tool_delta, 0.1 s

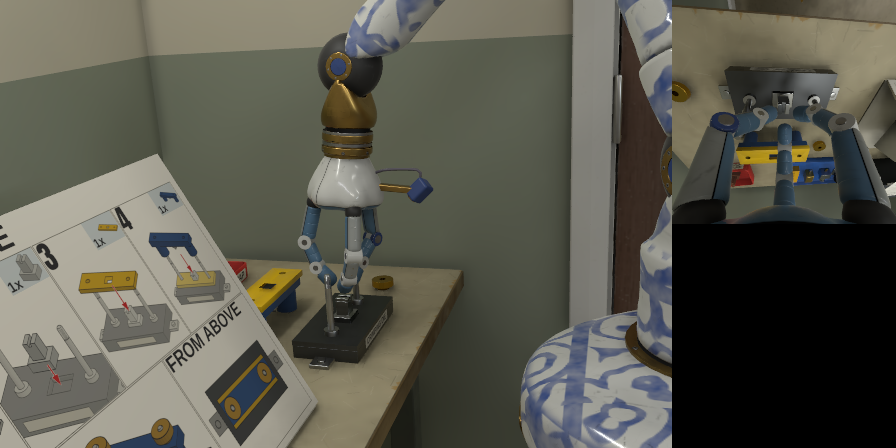R -17 333 894, -11 99 -5, -72 -11 -69, 18, tips 0 -18 146, 16 11 146, -12 8 146. Base. Camera 408, -2 29 96, 100 7 0

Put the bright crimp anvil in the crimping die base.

R490507467500500501511t500495501i505502501m492504501 B500500500
